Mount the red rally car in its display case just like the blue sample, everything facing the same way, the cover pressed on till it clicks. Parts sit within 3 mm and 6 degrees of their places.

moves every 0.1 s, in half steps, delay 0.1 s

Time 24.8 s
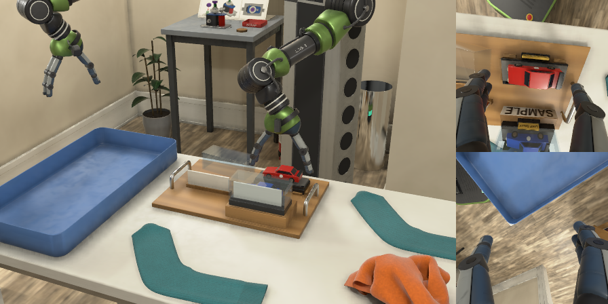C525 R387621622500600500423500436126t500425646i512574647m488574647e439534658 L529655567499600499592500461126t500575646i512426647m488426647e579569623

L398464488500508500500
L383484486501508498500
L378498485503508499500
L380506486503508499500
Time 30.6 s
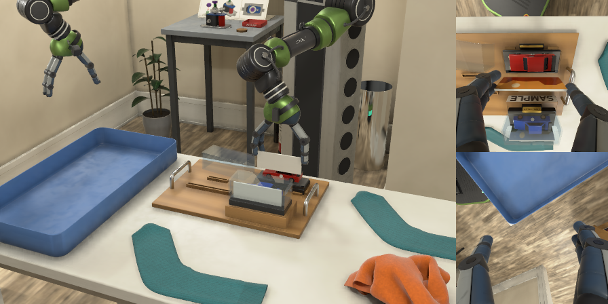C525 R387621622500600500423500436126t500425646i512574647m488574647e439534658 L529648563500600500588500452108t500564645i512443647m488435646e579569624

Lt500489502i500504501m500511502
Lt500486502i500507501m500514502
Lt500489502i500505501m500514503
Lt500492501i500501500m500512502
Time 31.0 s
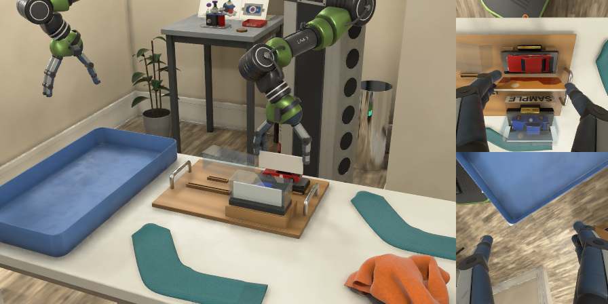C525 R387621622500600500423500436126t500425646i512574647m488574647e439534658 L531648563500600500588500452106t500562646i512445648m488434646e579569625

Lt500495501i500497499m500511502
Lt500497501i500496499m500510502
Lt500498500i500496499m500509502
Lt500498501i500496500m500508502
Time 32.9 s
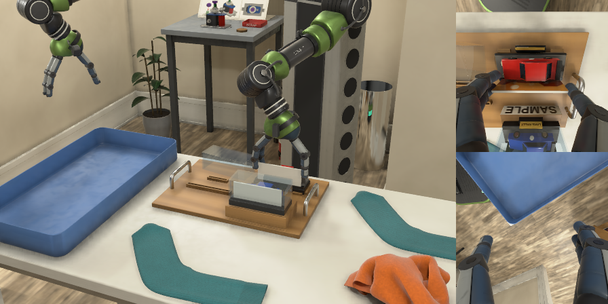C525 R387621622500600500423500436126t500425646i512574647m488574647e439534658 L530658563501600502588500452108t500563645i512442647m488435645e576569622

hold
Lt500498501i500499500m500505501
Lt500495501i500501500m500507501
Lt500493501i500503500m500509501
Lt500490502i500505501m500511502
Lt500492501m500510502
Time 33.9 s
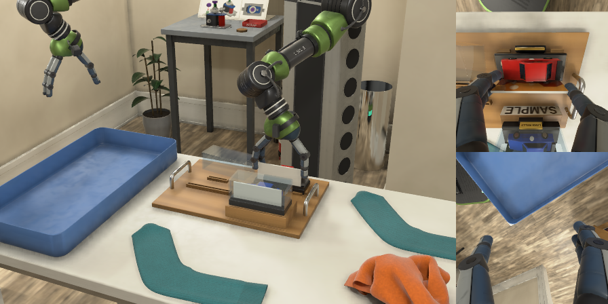C525 R387621622500600500423500436126t500425646i512574647m488574647e439534658 L530658563501600502588500453107t500563645i512443648m488434645e576569622

L502494501t500494501i500501500m500510502
L502496501t500490502i500504500m500512502
Lt500486502i500507501m500515503
Lt500488501i500505500
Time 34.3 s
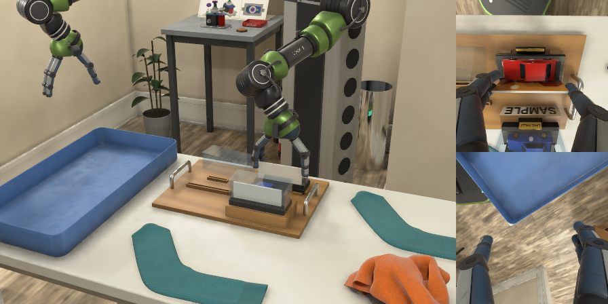C525 R387621622500600500423500436126t500425646i512574647m488574647e439534658 L530657563502600505588500453108t500563645i512443648m488434646e575569621

Lt500491501i500501500m500513502
Lt500495501i500497499m500512502
Lt500497501i500496499m500511502
Lt500498501i500495500m500510502
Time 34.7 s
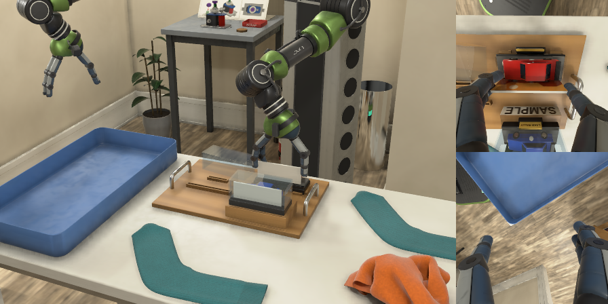C525 R387621622500600500423500436126t500425646i512574647m488574647e439534658 L530657563502600505588500453105t500562645i512446648m488433646e575569621

Lt500498501i500496500m500508502
hold
Lt500495501i500500499m500509502
L502502501t500491501i500503500m500512502
L503504499t500486502i500507501m500515503
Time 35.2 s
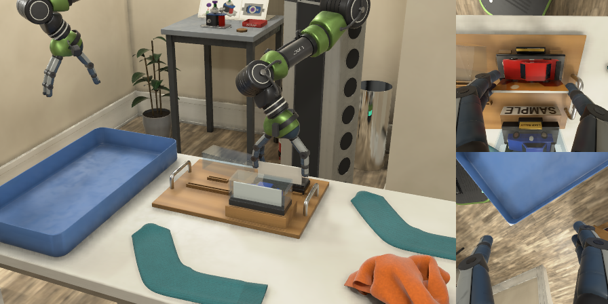C525 R387621622500600500423500436126t500425646i512574647m488574647e439534658 L530657563502600504588500453108t500564645i512442647m488434646e575569621

L503508499t500487502m500515502
L502508501t500492501i500502500m500513502
L502510501t500495501i500498500m500511502
L502510501t500497500i500495499m500510502
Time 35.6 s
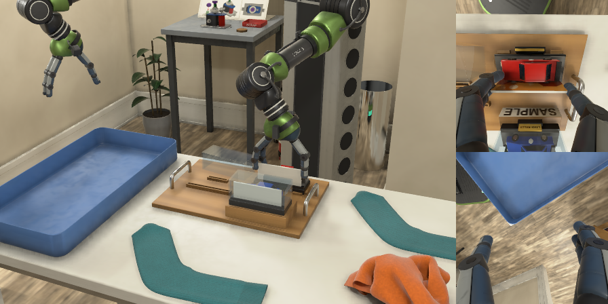C525 R387621622500600500423500436126t500425646i512574647m488574647e439534658 L530658563502600505588500453104t500561645i512447648m488433646e574569621

Lt500498501
Li500496500m500508502
Lt500498501i500497500
hold
Lt500494501i500502500m500511502
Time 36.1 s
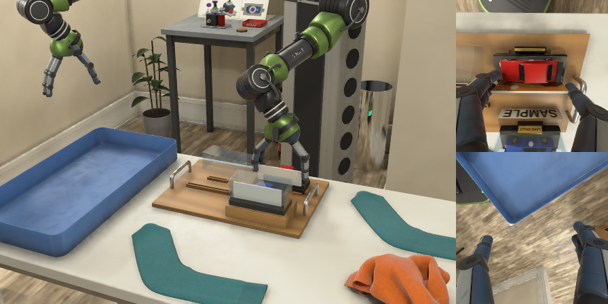C525 R387621622500600500423500436126t500425646i512574647m488574647e439534658 L530659563502600504588500453109t500563645i512441648m488434646e574569620

Lt500489501i500505500m500514502
Lt500485502i500508501m500517503
Lt500488502i500506501m500515503
Lt500492501i500501500m500513502
Lt500495501i500497499m500512502
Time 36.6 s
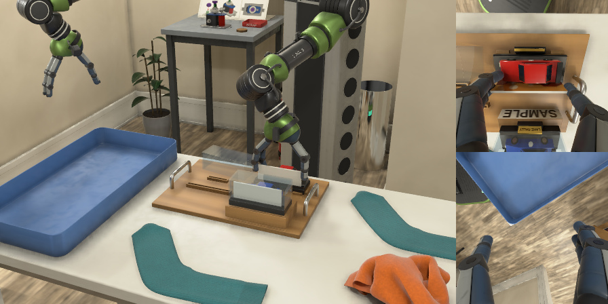C525 R387621622500600500423500436126t500425646i512574647m488574647e439534658 L530660563502600505588500453104t500561646i512448648m488433646e574569620

Lt500502500i500489498m500505501
Lt500518496i500475495m500489498
Lt500530489i500461487m500478492
Lt500534484i500462483m500471487
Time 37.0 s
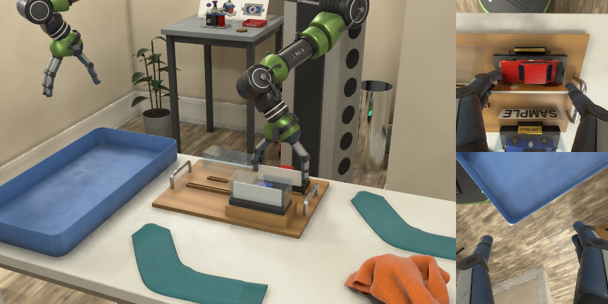C525 R387621622500600500423500436126t500425646i512574647m488574647e439534658 L530660563502600505588500453114t500566645i512437647m488432645e574569620

Lt500524486i500474485m500478487
Lt500513491i500487491m500484490
Lt500507495m500491494
Lm500495496
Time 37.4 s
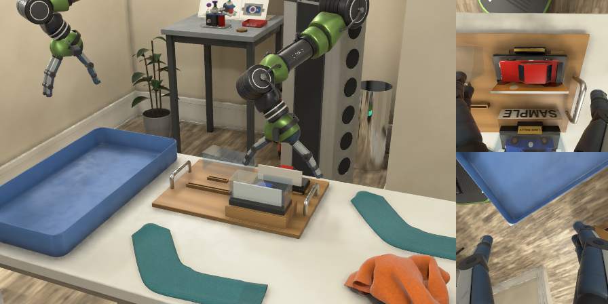C525 R387621622500600500423500436126t500425646i512574647m488574647e439534658 L530660563502600504588500453126t500599630i512400630m488403632e574569620

L499498502t500494504i500505503m500505503
L489488510t500487509i500513508m500513508
L476476521i500513508m500513508
L449472542497500501500t500489508i500512508m500512508
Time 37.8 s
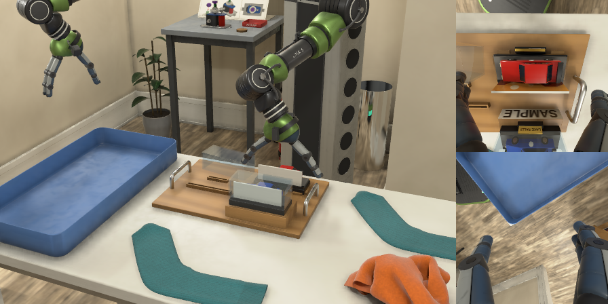C525 R387621622500600500423500436126t500425646i512574647m488574647e439534658 L530659563502600504588500453126t500596632i512403632m488404633e574569620

L425476560
L406480574496500502500t500494504i500506504m500505504
L400484582t500495503m500503502
L403484580498498503500t500488505i500509504m500509504
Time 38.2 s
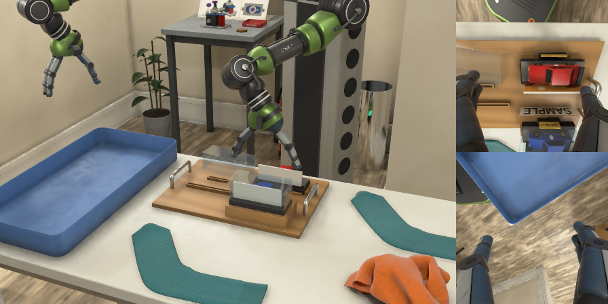C525 R387621622500600500423500436126t500425646i512574647m488574647e439534658 L519655572502600502588500453126t500586639i512415640m488415640e573569618

L411486570498498503500t500499501i500502501m500502501
L429488556t500502499
L449492542499500502500
L467494527
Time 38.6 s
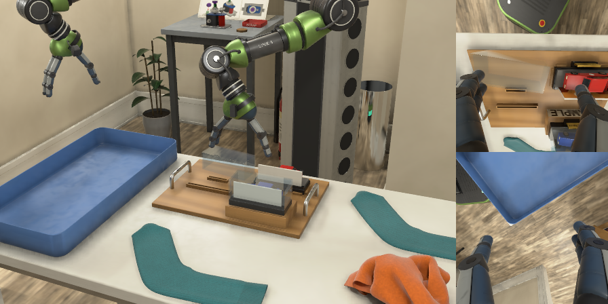C525 R387621622500600500423500436126t500425646i512574647m488574647e439534658 L503653584500600500589500454126t500581642i512419642m488419642e566569616

L480496518i500499500
hold
hold
L502498501
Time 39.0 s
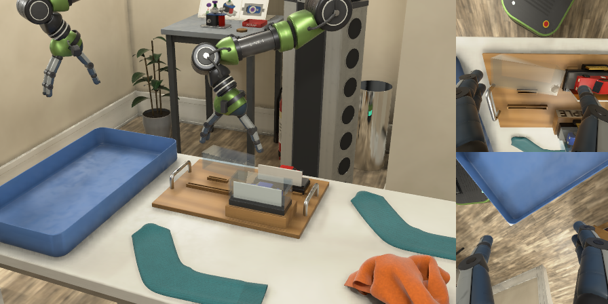C525 R387621622500600500423500436126t500425646i512574647m488574647e439534658 L498652588500600500589500454126t500584640i512417642m488418642e563569615

hold
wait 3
L497506501500506500500
L493516500500510500500
L490526501500512500500
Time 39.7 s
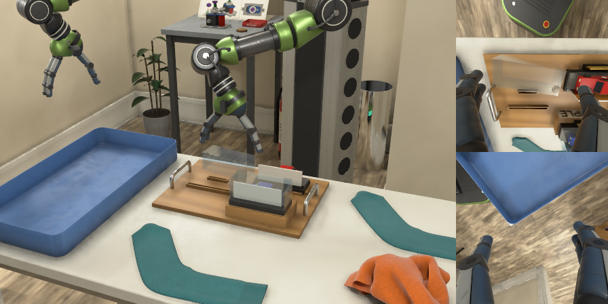C525 R387621622500600500423500436126t500425646i512574647m488574647e439534658 L498652588500600500588500452126t500584640i512417642m488418642e563569615

L493532500500512500500
L497532501
L502530501
L502524501
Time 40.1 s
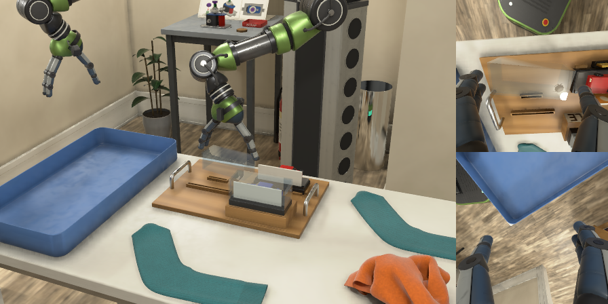C525 R387621622500600500423500436126t500425646i512574647m488574647e439534658 L496658588500600500585500447126t500584640i512417642m488418642e560569614

L502516501
L502508501
hold
hold
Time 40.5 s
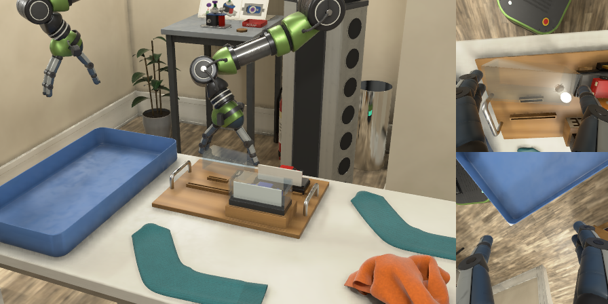C525 R387621622500600500423500436126t500425646i512574647m488574647e439534658 L497661588500600500585500447126t500584640i512417642m488418642e558569614

Lt500496502i500505503m500504502
Lt500488505i500513505m500512505
hold
Li500499500m500503501
Lt500489504i500501501
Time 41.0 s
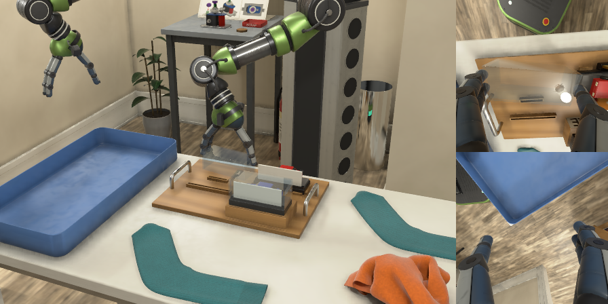C525 R387621622500600500423500436126t500425646i512574647m488574647e439534658 L496661588500600500585500447126t500577643i512424645m488424645e558569614

Lt500476507i500512505m500510504
Lt500464507i500527507m500523507
Lt500457506i500533508m500531508
Li500534507m500532507
Lt500458505i500534508m500532508
hold
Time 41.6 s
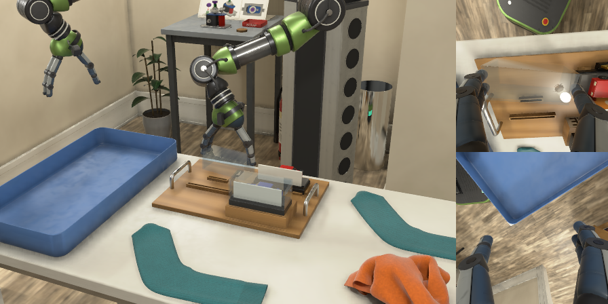C525 R387621622500600500423500436126t500425646i512574647m488574647e439534658 L497660588501600500585499447126t500573645i512424645m488424644e558569614

L500502500t500459505i500532508m500530508
Lt500461505i500531507m500529507
Lt500460505i500532508m500531508
L500498500t500458505i500534508m500532508
L500480500
L503458499
L512424496
L526404488
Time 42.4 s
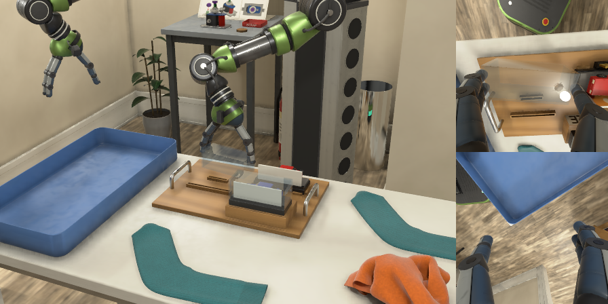C525 R387621622500600500423500436126t500425646i512574647m488574647e439534658 L496658588500600500585500447126t500572645i512423645m488423644e560569614

L555406470500494500500
L582426453500486500500
L604460439500482500500
L615488433500482500500
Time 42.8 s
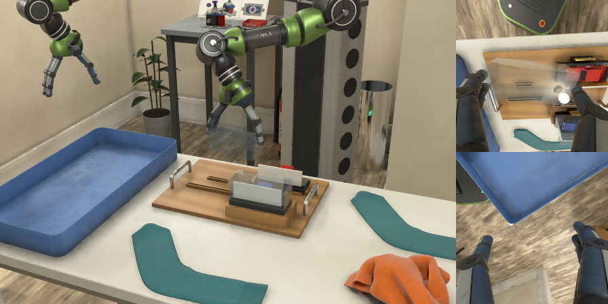C525 R387621622500600500423500436126t500425646i512574647m488574647e439534658 L504643584500600500586500449126t500572645i512423645m488423644e570569617

L612506437498484499500t500459505i500535508m500533508
L605514442498488499500
L583514454498492499500
L563514465498494499500
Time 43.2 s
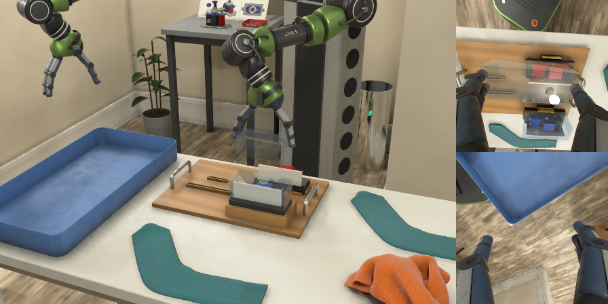C525 R387621622500600500423500436126t500425646i512574647m488574647e439534658 L522642572500600501591501458126t500572645i512423645m488423645e580569622

L539510477
L527506486
hold
L507500497
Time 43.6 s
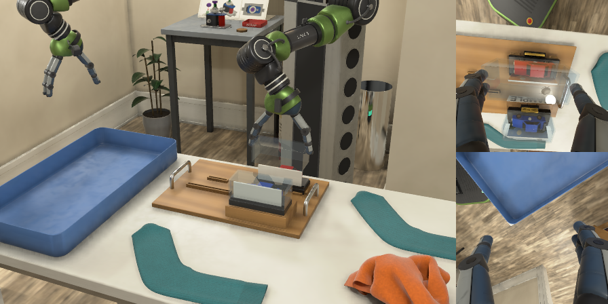C525 R387621622500600500423500436126t500425646i512574647m488574647e439534658 L531644567500600500592500461126t500572645i512423645m488423645e581568626

hold
hold
hold
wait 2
L500518500500498496500t500460505i500536508m500534508
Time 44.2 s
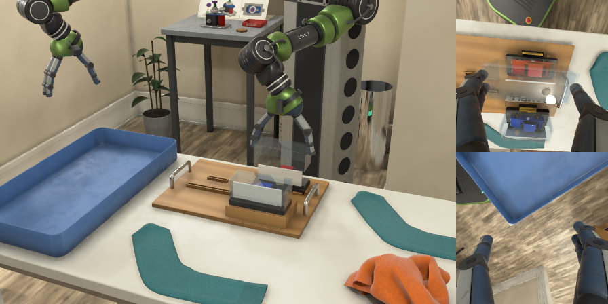C525 R387621622500600500423500436126t500425646i512574647m488574647e439534658 L531644567500600500592500461126t500572645i512423645m488423645e581568626

L498536499501498494500
L495546497505500491500
L495544497505500491500
L495534497506500494500
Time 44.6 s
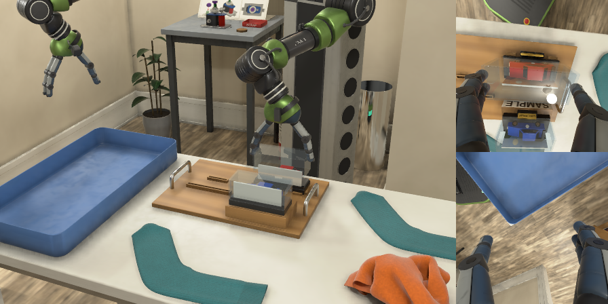C525 R387621622500600500423500436126t500425646i512574647m488574647e439534658 L531650566504600502592497461126t500573645i512424645m488424645e579569624

L497524498505500496500
L500514500
L503508499
L506504501
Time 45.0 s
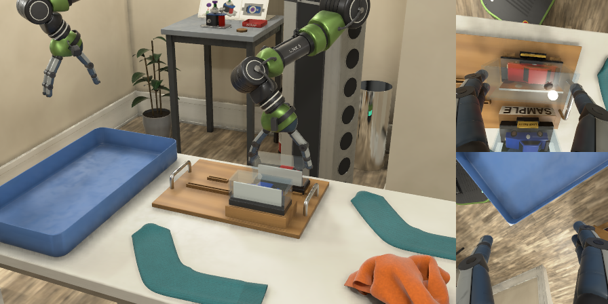C525 R387621622500600500423500436126t500425646i512574647m488574647e439534658 L530654566507600504592496461126t500573645i512424645m488424645e575569620

L508502502
L508502502
L508502502499500502500
L505502503498500503500
